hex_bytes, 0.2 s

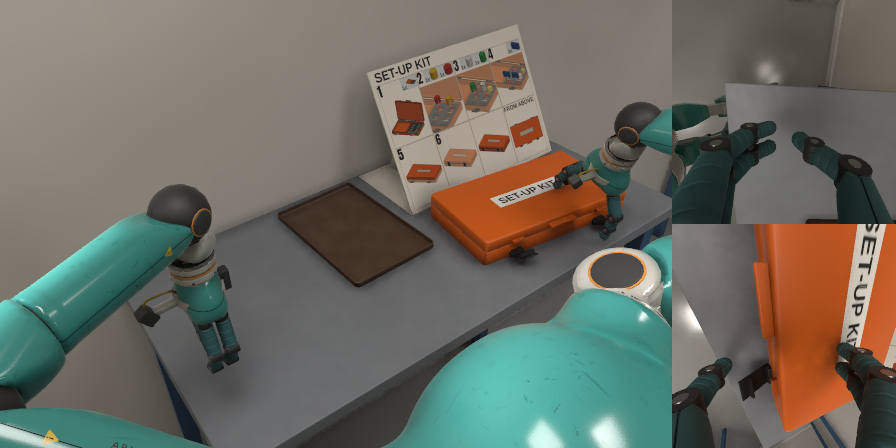R 440 692 950, -7 93 36, -41 -36 84, 114, tips 0 -66 145, 12 65 147, -12 65 147. L -202 635 568, 0 100 1, -56 -1 83, 16, tips 0 17 145, 12 -16 147, -12 -16 146. Base. Camera 744, -3 60 80, 100 5 0

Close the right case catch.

7047EC8208207C77FE0C28007D080080082880080081C7FF800800800800800800DE7800800800800800800800800800800800800
